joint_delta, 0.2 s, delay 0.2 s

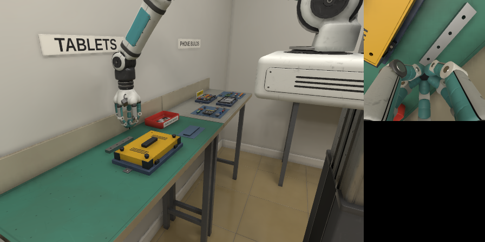R joints 0 61 80 0 39 18, 677 3 80, 0 0 -100, 95 -31 0, 9, tips 0 -13 146, 12 -4 146, 7 10 146, -7 10 146, -12 -4 146. Torso joints 866. Base. Camera 105 640 401, 43 -83 -35, -89 -46 1

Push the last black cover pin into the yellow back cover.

R526412659500431474517t500526481i464511468m478470468r522470469l535511469 B500500500
